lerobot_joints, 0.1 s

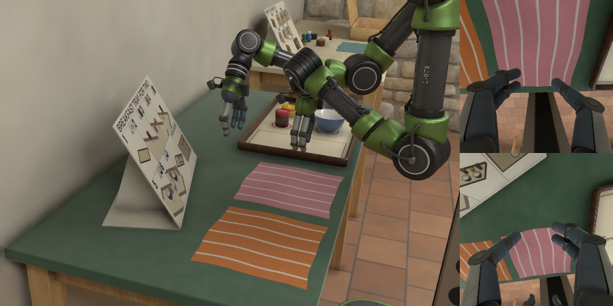R joints -27 27 81 35 -88 122, 568 93 146, 0 0 -100, 0 -100 0, 49, tips 0 -34 145, 12 32 147, -12 32 147. L joints -12 -12 131 40 -104 118, 352 92 146, 0 0 -100, 0 -100 0, 49, tips 0 33 145, 12 -33 147, -12 -33 146. Torso joints 670. Base. Camera -26 1372 696, 39 -83 -41, -90 -44 4
{"right_j1.pos": -26.5, "right_j2.pos": 27.4, "right_j3.pos": 81.2, "right_j4.pos": 35.1, "right_j5.pos": -88.3, "right_j6.pos": 121.8, "right_grip.pos": 39, "right_thumb_x.pos": 0.0, "right_thumb_y.pos": -33.9, "right_thumb_z.pos": 145.3, "right_index_x.pos": 11.5, "right_index_y.pos": 32.3, "right_index_z.pos": 146.5, "right_middle_x.pos": -11.5, "right_middle_y.pos": 32.1, "right_middle_z.pos": 146.7, "left_j1.pos": -12.5, "left_j2.pos": -12.3, "left_j3.pos": 131.2, "left_j4.pos": 40.2, "left_j5.pos": -104.2, "left_j6.pos": 118.1, "left_grip.pos": 39, "left_thumb_x.pos": 0.0, "left_thumb_y.pos": 33.2, "left_thumb_z.pos": 145.3, "left_index_x.pos": 11.5, "left_index_y.pos": -32.7, "left_index_z.pos": 146.5, "left_middle_x.pos": -11.5, "left_middle_y.pos": -32.8, "left_middle_z.pos": 146.4, "t1.pos": 670.4, "forward.pos": 0.0, "left.pos": 0.0, "turn_left.pos": 0.0}

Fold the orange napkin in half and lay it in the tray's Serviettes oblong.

{"right_j1.pos": -26.5, "right_j2.pos": 27.3, "right_j3.pos": 81.3, "right_j4.pos": 35.1, "right_j5.pos": -88.3, "right_j6.pos": 121.7, "right_grip.pos": 39, "right_thumb_x.pos": 0.0, "right_thumb_y.pos": -34.2, "right_thumb_z.pos": 145.3, "right_index_x.pos": 11.5, "right_index_y.pos": 32.4, "right_index_z.pos": 146.7, "right_middle_x.pos": -11.5, "right_middle_y.pos": 31.2, "right_middle_z.pos": 145.9, "left_j1.pos": -12.5, "left_j2.pos": -12.3, "left_j3.pos": 131.2, "left_j4.pos": 40.1, "left_j5.pos": -104.2, "left_j6.pos": 118.2, "left_grip.pos": 39, "left_thumb_x.pos": 0.0, "left_thumb_y.pos": 32.9, "left_thumb_z.pos": 145.4, "left_index_x.pos": 11.5, "left_index_y.pos": -33.0, "left_index_z.pos": 146.6, "left_middle_x.pos": -11.5, "left_middle_y.pos": -33.1, "left_middle_z.pos": 146.6, "t1.pos": 670.4, "forward.pos": -21.8, "left.pos": 57.3, "turn_left.pos": 1.9}
